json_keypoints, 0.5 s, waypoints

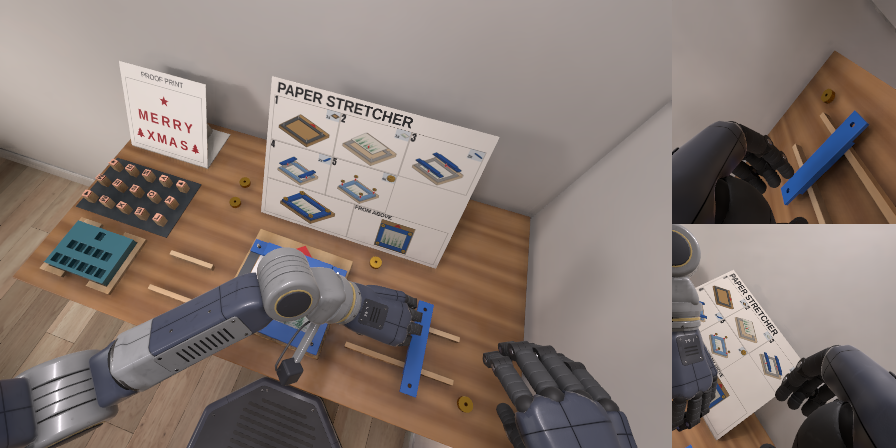R 327 -278 1102, 49 9 -87, 74 48 47, 41, tips 15 19 124, 20 75 125, 4 75 126, -12 74 121, -27 77 109. L 394 -169 908, 27 -16 -95, 4 99 -16, 36, tips 15 -21 124, 21 -73 126, 4 -72 125, -13 -73 121, -27 -75 109. Base. Camera 261 -104 1470, 45 12 -88, 33 -94 4
{"right": {"points": [268.3, -288.3, 1206.3, 304.5, -292.4, 1088.1, 349.6, -263.5, 1116.4], "thumb": [15.1, 19.1, 124.4], "index": [20.4, 74.6, 125.3], "middle": [3.7, 74.8, 125.5], "ring": [-12.0, 74.4, 121.3], "little": [-27.5, 76.5, 109.2]}, "left": {"points": [362.0, -149.3, 1021.4, 395.5, -141.2, 903.1, 393.0, -196.6, 911.9], "thumb": [15.1, -21.3, 124.1], "index": [21.0, -72.6, 125.7], "middle": [3.7, -72.2, 124.8], "ring": [-12.7, -72.8, 121.4], "little": [-27.4, -75.0, 109.1]}, "base": [0.0, 0.0, 0.000]}

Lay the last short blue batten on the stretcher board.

{"right": {"points": [268.7, -288.6, 1206.2, 304.7, -292.9, 1087.8, 350.0, -263.8, 1116.2], "thumb": [15.2, 18.6, 124.4], "index": [20.4, 73.9, 125.3], "ring": [-12.0, 74.2, 121.3], "little": [-27.4, 76.7, 109.2]}, "left": {"points": [365.4, -247.2, 991.7, 391.9, -219.0, 874.7, 392.3, -275.0, 874.7], "thumb": [15.3, -21.1, 124.1], "index": [21.0, -72.7, 125.7], "middle": [3.7, -71.5, 125.0], "ring": [-12.6, -72.4, 121.3], "little": [-27.3, -75.2, 109.1]}, "base": [-0.3, 0.1, 0.000]}
